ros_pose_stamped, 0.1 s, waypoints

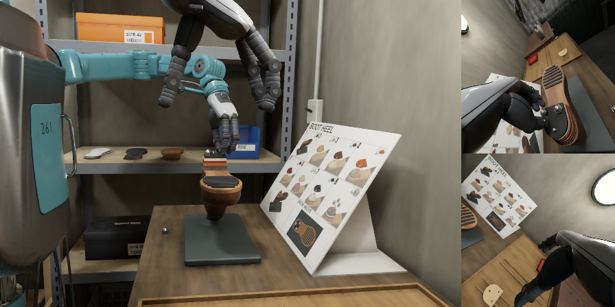R 387 -310 318, 0 0 -100, 100 0 0, 96, tips 15 -12 123, 21 106 124, 4 106 125. L 486 99 204, 0 0 -100, -30 95 0, 20, tips 15 -29 124, 24 -64 125, 6 -64 125. Base. Camera 308 -702 314, 24 96 -15, 97 -24 2
right_pose: {position: {x: 0.3875, y: -0.3097, z: 0.3182}, orientation: {x: 0.707, y: 0.707, z: 0.000, w: 0.000}}
right_gripper: {position: 0.0960}
right_thumb: {thumb_x: 0.0150, thumb_y: -0.0120, thumb_z: 0.1231}
right_index: {index_x: 0.0212, index_y: 0.1056, index_z: 0.1243}
right_middle: {middle_x: 0.0040, middle_y: 0.1063, middle_z: 0.1253}
left_pose: {position: {x: 0.4855, y: 0.0988, z: 0.2039}, orientation: {x: -0.154, y: 0.988, z: 0.001, w: 0.001}}
left_gripper: {position: 0.0196}
left_thumb: {thumb_x: 0.0146, thumb_y: -0.0292, thumb_z: 0.1242}
left_index: {index_x: 0.0239, index_y: -0.0636, index_z: 0.1253}
left_middle: {middle_x: 0.0063, middle_y: -0.0640, middle_z: 0.1249}
base: {forward: 0.0000, left: 0.0000, turn_left: 0.000}

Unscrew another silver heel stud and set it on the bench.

right_pose: {position: {x: 0.3884, y: -0.3104, z: 0.3178}, orientation: {x: 0.707, y: 0.707, z: 0.000, w: 0.000}}
left_pose: {position: {x: 0.4854, y: 0.0983, z: 0.2032}, orientation: {x: 0.256, y: 0.967, z: 0.003, w: 0.001}}
left_gripper: {position: 0.0199}
left_thumb: {thumb_x: 0.0144, thumb_y: -0.0288, thumb_z: 0.1241}
left_middle: {middle_x: 0.0062, middle_y: -0.0632, middle_z: 0.1248}
base: {forward: 0.0000, left: 0.0002, turn_left: 0.000}
